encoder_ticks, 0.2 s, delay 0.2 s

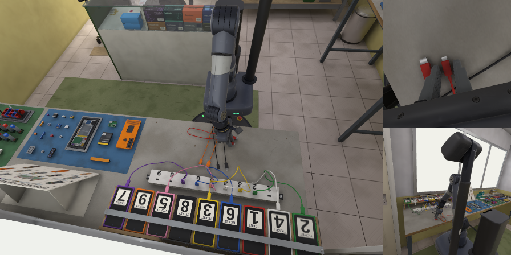R joints 3 26 114 31 42 -107, 400 59 15, 6 34 -94, 99 -17 0, 23. Torso joints 463. Base. Camera 890 9 908, -52 -14 -84, -14 99 -8
2082,2343,3341,2399,2527,836,23,463,0,0,2048

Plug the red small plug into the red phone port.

2083,2344,3341,2398,2527,836,0,463,0,0,2048
